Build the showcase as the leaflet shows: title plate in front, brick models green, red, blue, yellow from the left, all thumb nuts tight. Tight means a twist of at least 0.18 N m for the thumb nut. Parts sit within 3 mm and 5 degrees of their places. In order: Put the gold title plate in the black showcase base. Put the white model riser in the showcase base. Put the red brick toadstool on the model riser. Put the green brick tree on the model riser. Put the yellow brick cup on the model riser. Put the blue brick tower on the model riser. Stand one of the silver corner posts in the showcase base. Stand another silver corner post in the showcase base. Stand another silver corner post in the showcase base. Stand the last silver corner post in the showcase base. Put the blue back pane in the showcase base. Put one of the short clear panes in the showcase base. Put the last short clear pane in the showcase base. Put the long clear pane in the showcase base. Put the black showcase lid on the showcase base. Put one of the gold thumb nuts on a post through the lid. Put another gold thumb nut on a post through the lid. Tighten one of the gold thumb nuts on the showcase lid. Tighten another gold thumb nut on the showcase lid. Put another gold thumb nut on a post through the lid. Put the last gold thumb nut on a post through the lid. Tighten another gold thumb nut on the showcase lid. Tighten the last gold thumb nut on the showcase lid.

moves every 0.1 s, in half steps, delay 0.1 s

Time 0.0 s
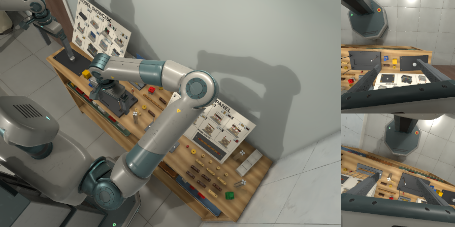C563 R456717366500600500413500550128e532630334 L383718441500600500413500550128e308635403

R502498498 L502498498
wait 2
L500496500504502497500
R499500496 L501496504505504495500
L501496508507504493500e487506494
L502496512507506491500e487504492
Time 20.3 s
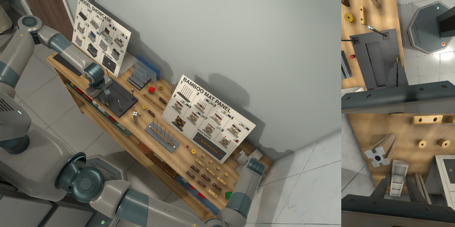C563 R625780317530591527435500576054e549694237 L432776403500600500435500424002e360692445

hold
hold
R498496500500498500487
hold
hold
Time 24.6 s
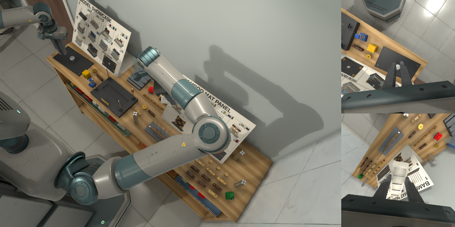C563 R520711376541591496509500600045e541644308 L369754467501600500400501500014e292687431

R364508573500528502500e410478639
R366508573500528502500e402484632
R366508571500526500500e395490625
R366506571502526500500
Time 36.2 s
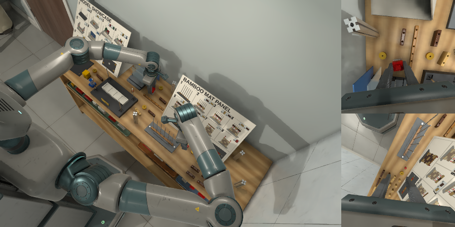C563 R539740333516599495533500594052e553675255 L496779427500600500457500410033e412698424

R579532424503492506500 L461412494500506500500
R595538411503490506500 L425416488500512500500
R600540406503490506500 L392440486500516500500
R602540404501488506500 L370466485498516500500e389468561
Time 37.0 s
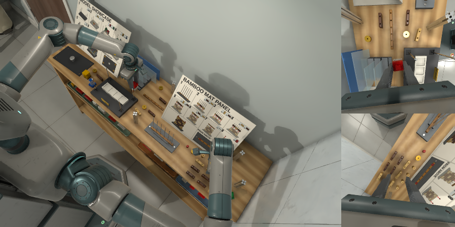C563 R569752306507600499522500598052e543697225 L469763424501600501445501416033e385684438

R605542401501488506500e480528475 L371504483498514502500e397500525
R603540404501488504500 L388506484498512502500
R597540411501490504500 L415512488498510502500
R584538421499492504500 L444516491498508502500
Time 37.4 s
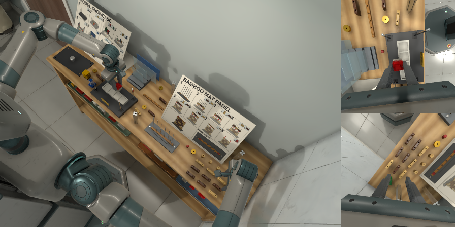C563 R588760289502600500515499599052e539703219 L447764421501600501438501422033e366683444

R563536443498494502500 L469514495
R540532463498494500500
R521520482
hold
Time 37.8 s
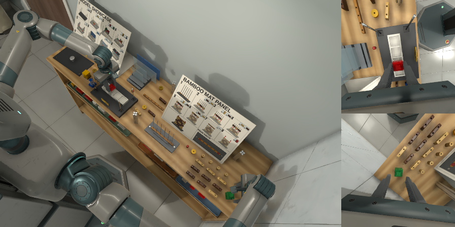C563 R600767278499600500511500599052e539702219 L440766420500600500435500424033e360685445

hold
hold
hold
hold
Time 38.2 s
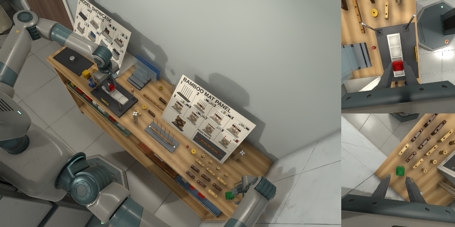C563 R602768277500600500510500599052e539702219 L440766420500600500435500424033e360685445

L498504502
L498510502
L498514502
L498512502
L498512500
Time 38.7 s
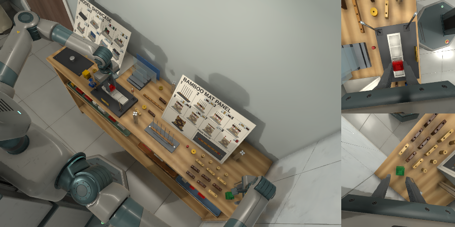C563 R602768277500600500510500599052e539702219 L440768420500600500435500424033e360686445

L498512500
L498510498
hold
hold
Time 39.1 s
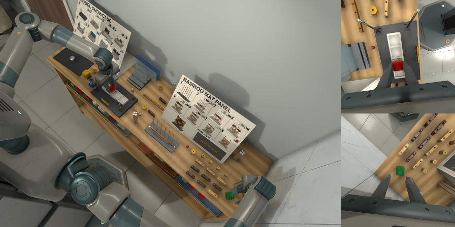C563 R602768277500600500510500599052e539702219 L440770420500600500435500424033e360687445

hold
R485490505500494500500 L498500498500500500511
R473484511500490500500
R471492511500488500500
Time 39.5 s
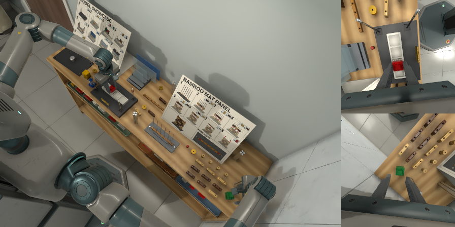C563 R601768277500600500509500600052e539702219 L440770420500600500435500424044e360687445

R479504506
R488508502502496500500
L498492500
L498462500
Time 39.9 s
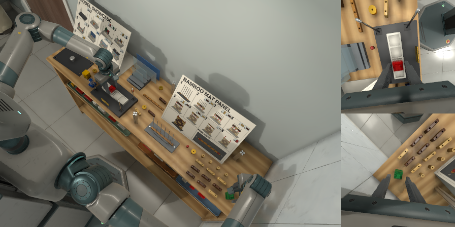C563 R598768279500600500504500600052e538703217 L440770420499600500435500424044e360687445

L496426501500502498500
L489392506500508498500
L476380514500514500500e469430495
L445398536500526500500
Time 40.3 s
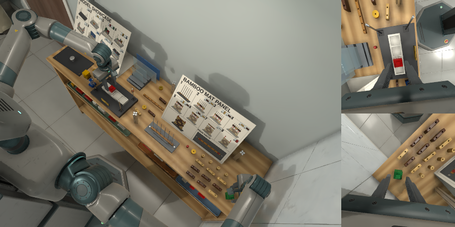C563 R597768279500600501504499600052e538703217 L440760420500600500434500425044e358682445

L414430555500536500500
L389466573498542500500
L379488579498544500500
L378500581500544502500e377516490
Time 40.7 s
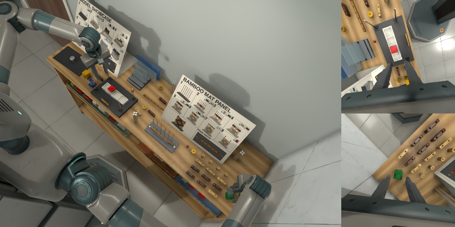C563 R597768279500600501504499600052e538703217 L427746429501600500421500438044e343675444

L377504579500546502500e382512483
L377504579500546502500
L378504581500546500500
L378506581500546500500
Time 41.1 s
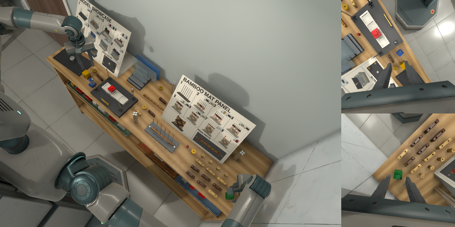C563 R597768279500600501504499600052e538703217 L407747443500600499407500462044e321678442

L378506581502544500500
L389512573502542502500
L403516563502536502500e435514472
L432526544500526502500
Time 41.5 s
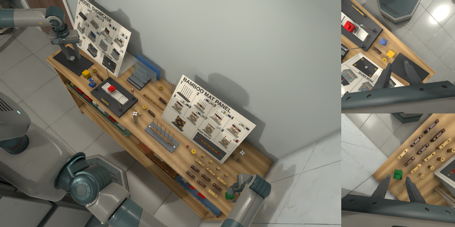C563 R597768279500600501504499600052e538703217 L386748457501600500401501488044e303683436

L458530527500516500500
L480524512
hold
hold
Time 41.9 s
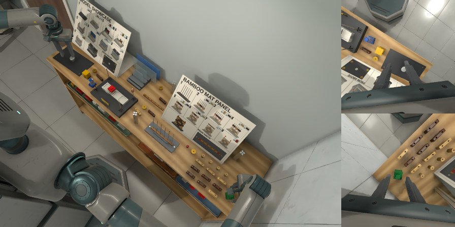C563 R597768279500600501504499600052e538703217 L377753463500600499400500500044e297685433

hold
hold
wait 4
R498528498500498500500
R498556498500496500500e505504507
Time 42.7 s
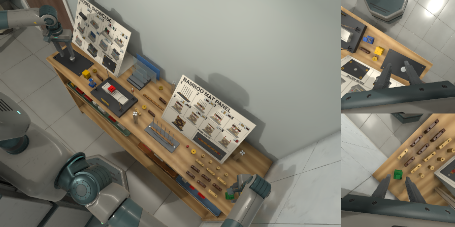C563 R597768279500600501504499600052e538703217 L377753463500600500400500500044e297685433

R498566498
R498552500
R498528498
R498512498
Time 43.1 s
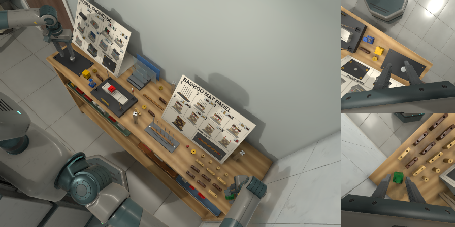C563 R597778279500600500502500600052e538703218 L377753463500600500400500500044e297685433

hold
hold
hold
R498496498500500500479
hold
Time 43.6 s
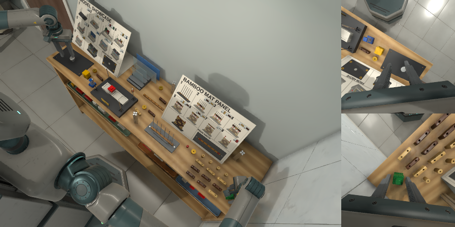C563 R597780279500600501502499600052e538703218 L377753463500600500400500500044e297685433

hold
hold
hold
R498498500500500498497
hold
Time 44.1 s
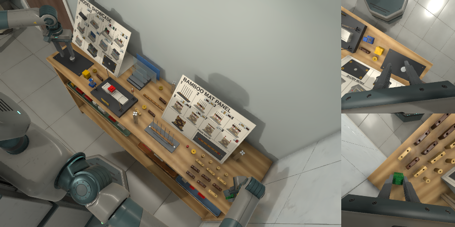C563 R597780279500600501502499600033e538703218 L377753463500600500400500500044e297685433

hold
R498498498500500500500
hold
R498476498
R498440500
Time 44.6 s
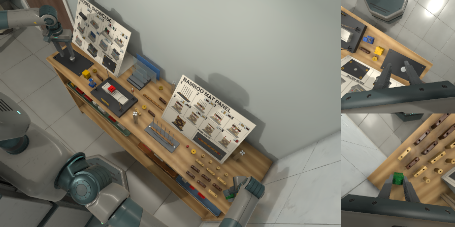C563 R597780279500600500502500600033e538703218 L377753463500600500400500500044e297685433

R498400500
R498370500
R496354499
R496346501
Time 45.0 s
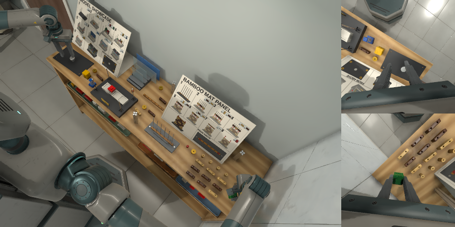C563 R598766279501600501502499600033e538703217 L377753463500600500400500500044e297685433

R484354511498502502507e521478531
R461370533498506502500
R433400558498510500500
R408438580498512500500
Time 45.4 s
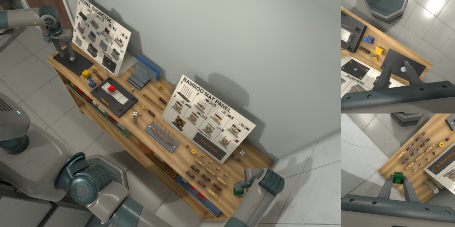C563 R595741281500600501503499600033e540700220 L377753463500600500400500500044e297685433

R392470595500512500500
R385488600500514502500
R381496603500514502500
R381498603503514504500
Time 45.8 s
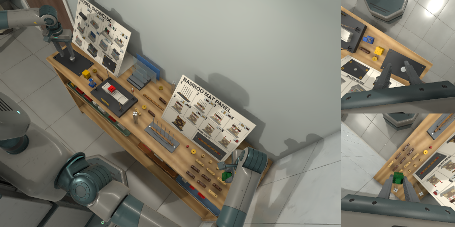C563 R579733296502600500511500599033e543696224 L377753463500600500400500500044e297685433

R382498605503512504500
R382498605503512504500
R381498603500512502500e531446576
R381498603502514502500e530442584
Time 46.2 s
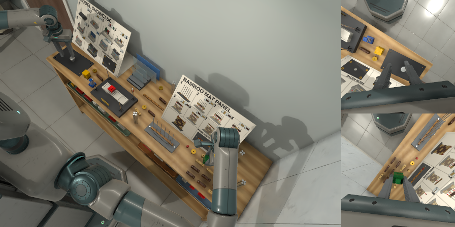C563 R561733311501600500518500598033e547689233 L377753463500600500400500500044e297685433

R381498603502514502500e528434595
R381498603502514502500e526434607
R381498603500514502500e522432622
R381498603500514502500e516432631
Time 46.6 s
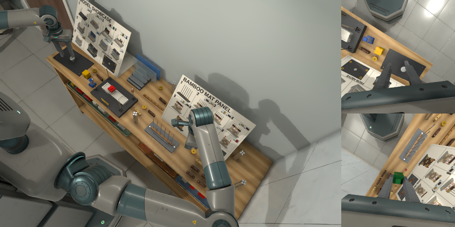C563 R539733331502600500526500596033e552679249 L377753463500600500400500500044e297685433

R381498603502512502500e507432639
R381498603503512504500e498436644
R381498603503512504500e489442652 L500498498
R381500603503514504500e477444656
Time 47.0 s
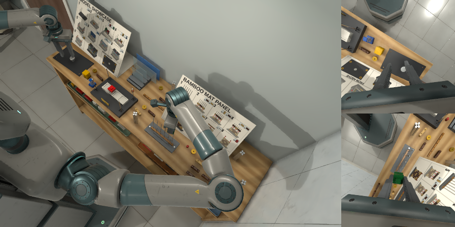C563 R519733349502600499534500594033e554667272 L377753463500600500400500500044e297685433

R382500605502514502500
R382500605502514502500
R381500603502514502500e447460657
R383498603502514502500e438464650
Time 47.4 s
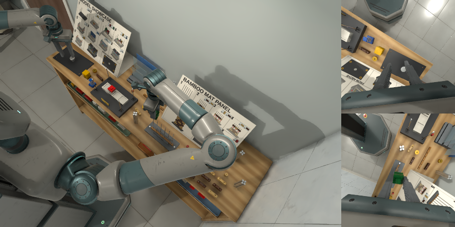C563 R502733365501600499540500591033e549657299 L377753463500600500400500500044e297685433

R383498603502514502500e427468648
R383498603502512502500e421478643
R383500603502512502500e413484636
R383500603502514502500e406488629
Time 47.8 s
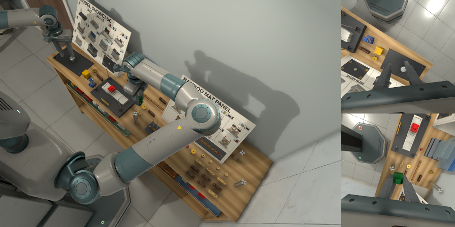C563 R479732385501600499549500587033e537651325 L377753463500600500400500500044e297685433

R383498603502514502500e401494622
R383498603502514502500e394498617
R383498601502512502500
R385500602502512500500
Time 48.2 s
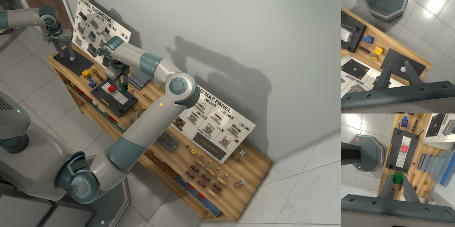C563 R459732403501600499555500583033e520649346 L376754463500600500400500500044e297685433

R389510600502514500500
R392530595502514502500
R412564578504512501500
R443602550504508501500e439562559
